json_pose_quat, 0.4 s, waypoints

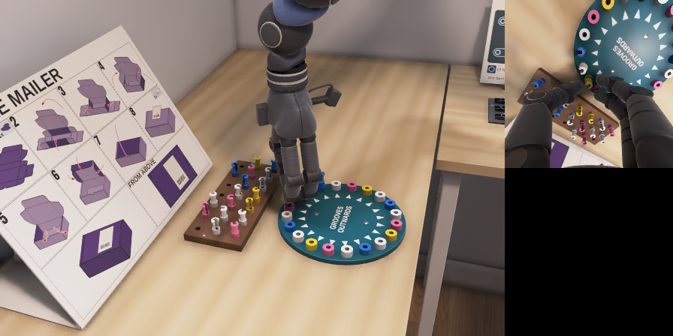R 702 -160 43, -2 -1 -100, -61 80 1, 20, tips 0 -22 176, 15 21 178, -15 20 178. Base. Camera 477 541 538, 33 -78 -53, -93 -36 -5
{"arm": {"position": [0.702, -0.160, 0.043], "rotation": [0.013, 0.320, -0.947, 0.001], "gripper": 0.020, "thumb": [0.000, -0.022, 0.176], "index": [0.015, 0.021, 0.178], "middle": [-0.015, 0.020, 0.178]}, "base": [0.000, 0.000, 0.000]}

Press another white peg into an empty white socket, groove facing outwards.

{"arm": {"position": [0.704, -0.157, 0.068], "rotation": [0.013, 0.318, -0.948, 0.000], "gripper": 0.021, "index": [0.015, 0.022, 0.178], "middle": [-0.015, 0.021, 0.178]}}
